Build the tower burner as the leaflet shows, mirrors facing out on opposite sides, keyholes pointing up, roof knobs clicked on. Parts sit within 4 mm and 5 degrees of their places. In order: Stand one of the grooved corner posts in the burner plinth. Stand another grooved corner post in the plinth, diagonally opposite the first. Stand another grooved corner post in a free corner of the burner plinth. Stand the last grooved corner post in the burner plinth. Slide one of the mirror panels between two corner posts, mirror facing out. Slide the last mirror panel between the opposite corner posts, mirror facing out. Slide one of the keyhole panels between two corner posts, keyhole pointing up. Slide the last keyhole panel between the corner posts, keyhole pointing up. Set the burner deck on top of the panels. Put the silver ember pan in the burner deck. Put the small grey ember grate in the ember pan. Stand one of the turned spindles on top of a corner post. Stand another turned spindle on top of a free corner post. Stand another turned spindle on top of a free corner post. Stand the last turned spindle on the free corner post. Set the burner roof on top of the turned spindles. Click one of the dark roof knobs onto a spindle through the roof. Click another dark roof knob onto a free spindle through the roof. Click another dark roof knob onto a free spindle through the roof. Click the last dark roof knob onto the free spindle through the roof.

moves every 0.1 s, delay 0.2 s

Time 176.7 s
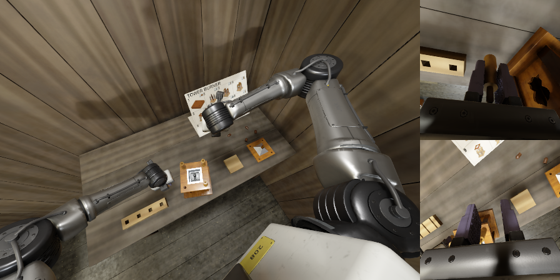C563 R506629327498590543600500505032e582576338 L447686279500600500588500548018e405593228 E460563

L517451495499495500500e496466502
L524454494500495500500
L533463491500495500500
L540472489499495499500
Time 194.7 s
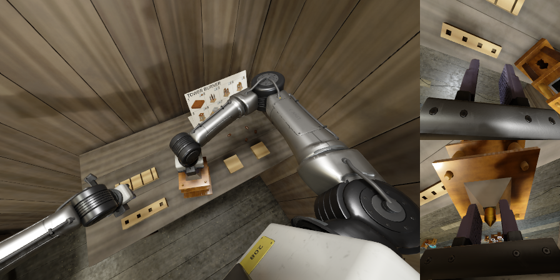C563 R483646285501600490598501520029e549589336 L424644258487598516577500563032e386561193 E460563

R502471504500501500500e504481504
R507476511500502500500e513482505
R512486519500504500503
R518500528501508500500
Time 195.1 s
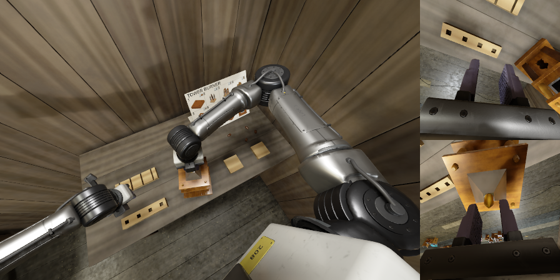C563 R484637286501600490598501519029e550584337 L424644258487598516577500563032e386561193 E460563

R522511535501511500507
R525520538501514500500
R525524538501516499504
R524527537501516499500
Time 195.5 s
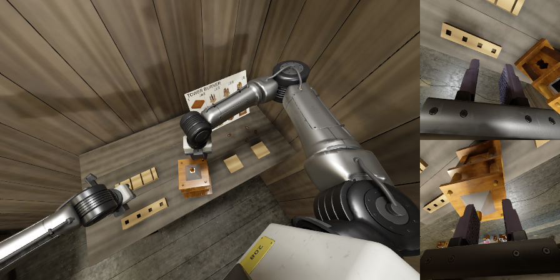C564 R489636300499600491600502506036e560581339 L421643258487598516577500563032e382560194 E460563

R523528537502516500503e532505495
R523528537502516500500e530503495
R524528536502516500504
R523528536502516500500
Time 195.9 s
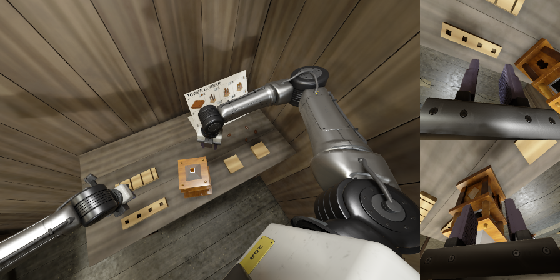C563 R503649315498600494598501482043e580585337 L424644258487598516577500563032e386561193 E460563

R523528536501516499503
R523528537501516499500
R524528537502517499500
R524529536502517499500
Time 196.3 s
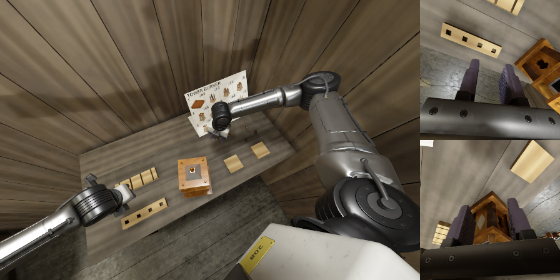C564 R510660331498600496591500459050e587587335 L421643258487598516577500563032e382560194 E460563

R523529535501516500500e506504497
R522530534501516500500
R521532534502516499500
R520536531501515499500
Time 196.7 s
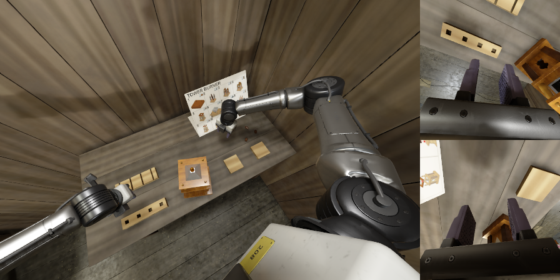C563 R523674346498600498578500438050e595590332 L424644258487598516577500563032e386561193 E460563

R517538527501514499500
R514539522501511499500
R510537516501508500500
R505529508
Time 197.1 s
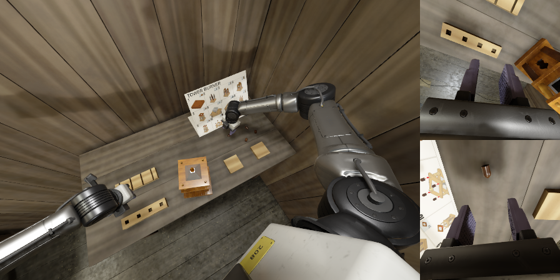C563 R531690359499600500563500422050e594596331 L424644258487598516577500563032e386561193 E460563

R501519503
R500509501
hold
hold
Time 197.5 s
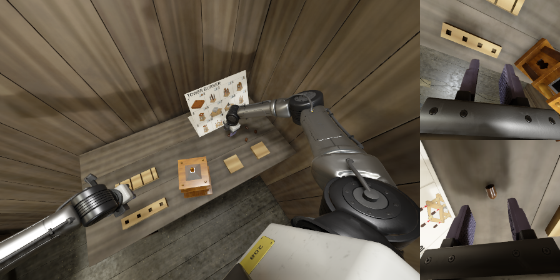C563 R533701363499600500559501419050e589603330 L424644258487598516577500563032e386561193 E460563

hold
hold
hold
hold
